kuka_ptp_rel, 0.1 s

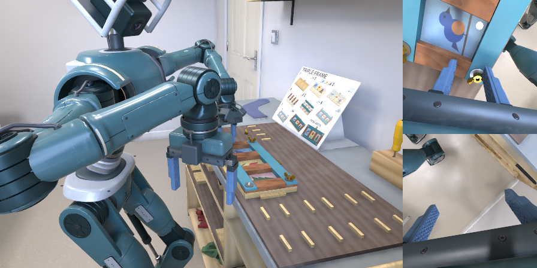R joints 91 86 -75 133 -79 101 -22, 300 -331 194, 0 1 -100, 94 -34 0, 110. L joints 106 60 -121 133 -96 72 10, 326 225 68, 1 1 -100, -88 -47 -1, 44. Torso joints 377. Base. Camera 368 -844 515, -12 92 -36, 99 12 -2

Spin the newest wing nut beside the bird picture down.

R: PTP_REL {A1 0.00, A2 -0.06, A3 -0.01, A4 -0.03, A5 -0.01, A6 0.01, A7 0.04}
L: PTP_REL {A1 0.17, A2 2.52, A3 -0.54, A4 0.85, A5 -0.74, A6 0.45, A7 -1.47}
L: GRIP(44.2)
